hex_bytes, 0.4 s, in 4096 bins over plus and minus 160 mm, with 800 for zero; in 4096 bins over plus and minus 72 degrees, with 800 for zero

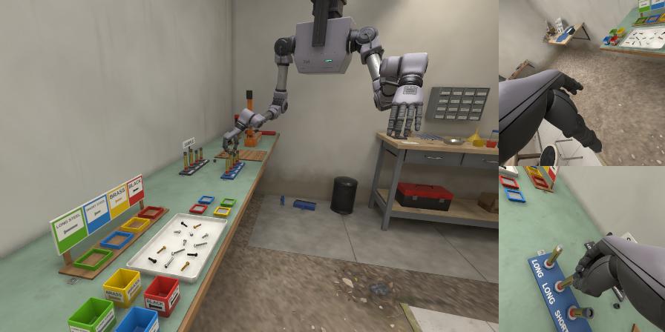R -98 343 1325, 2 100 -1, -93 1 -36, 11, tips 15 34 124, 22 61 125, 5 58 125, -12 43 55, -28 40 50. L 459 111 740, 0 100 0, 53 0 85, 96, tips 15 12 123, 26 -105 124, 5 -106 125, -16 -106 122, -40 -102 103. Base. Camera 464, 1 31 95, 100 -2 0

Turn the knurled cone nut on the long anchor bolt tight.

8127EE8057FA7FAD7DFFF800800800800800800800800800800800800800800800800800800800800800000800800800800800800800800800800800800800800800800800800
